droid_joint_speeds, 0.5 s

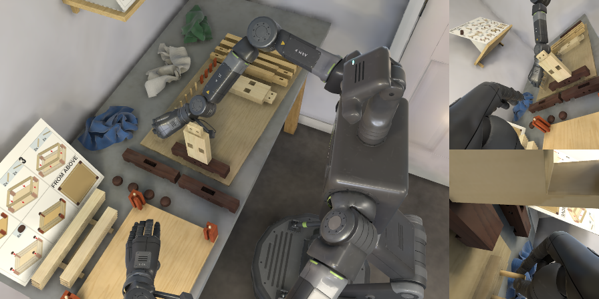R joints 102 24 -136 84 12 -28 54, 660 -153 66, 63 -36 -68, 50 87 0, 0, tips 15 38 124, 17 56 126, 6 44 68, -10 40 60, -21 40 54. L joints 48 63 -19 87 121 -82 -65, 471 333 262, 23 -38 -90, -17 89 -42, 96, tips 15 12 123, 21 -106 124, 4 -106 125, -13 -107 122, -28 -104 102. Torso joints 287. Base. Camera 183 617 1223, 16 -53 -83, -97 -25 -3

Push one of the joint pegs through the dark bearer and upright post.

[0.05, 0.08, 0.10, 0.07, 0.19, 0.00, -0.25, 1.00, 0.000, 0.000, 0.000, 0.000, 0.000, 0.000, 0.000, 0.002, -0.007, -0.002, 0.003, -0.004, -0.001, 0.002, -0.005, 0.00, -0.13, -0.15, 0.13, -0.05, 0.24, 0.56, 0.05, 0.000, -0.010, 0.002, 0.000, 0.013, 0.002, 0.000, 0.012, 0.000, 0.000, 0.013, 0.000, 0.000, 0.006, 0.004, 0.003, 0.000, 0.000, 0.000]
